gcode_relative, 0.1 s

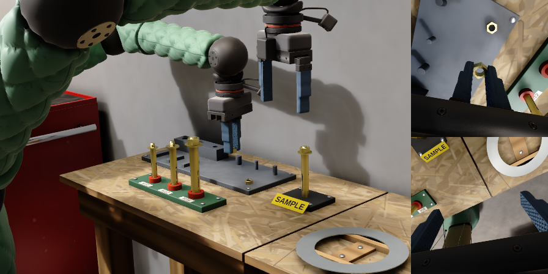R 619 -418 250, 0 0 -100, 0 -100 0, 110. L 679 -96 79, 1 0 -100, -89 -45 -1, 18. Camera -20 -1440 506, 41 87 -26, 90 -44 -5

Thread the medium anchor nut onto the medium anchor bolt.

T2 G91 G1 X-12.5 Y0.5 Z9.4 A-0.1 B0.2 C10.9 S0.0
